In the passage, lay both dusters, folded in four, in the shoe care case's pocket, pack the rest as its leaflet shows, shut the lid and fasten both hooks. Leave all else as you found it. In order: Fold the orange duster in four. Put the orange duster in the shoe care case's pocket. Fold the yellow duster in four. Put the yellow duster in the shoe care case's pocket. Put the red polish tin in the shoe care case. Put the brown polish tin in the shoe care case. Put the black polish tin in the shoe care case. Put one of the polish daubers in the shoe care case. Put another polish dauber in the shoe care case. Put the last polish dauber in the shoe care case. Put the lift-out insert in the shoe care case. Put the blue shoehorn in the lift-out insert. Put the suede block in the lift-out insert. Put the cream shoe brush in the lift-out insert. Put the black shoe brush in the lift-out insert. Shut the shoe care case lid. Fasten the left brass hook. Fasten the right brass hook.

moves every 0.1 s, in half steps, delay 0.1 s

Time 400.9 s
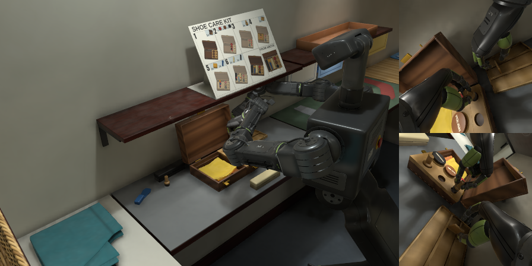C529 R536714640485598509424495435028t515525625i523569625m506569625r490541566l479539559e627663624 L528707607495600504579506439005t515465624i524443625m506446625r490457556l478458551e523669518

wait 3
R501498496
hold
hold
R500496497
hold
L501498498
L504500498e500492503
L504502498e498488503
L500504497e496488502
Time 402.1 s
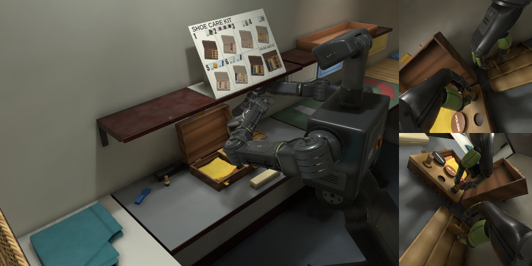C529 R536714640485598509424495435028t515525625i523569625m506569625r490541566l479539559e627663624 L529708608495600504579506439005t515465624i524443625m506446625r490457556l478458551e523668519

L498504496e497492500
L500504497e499490502
L500504497e499492502
L500504497e499490504
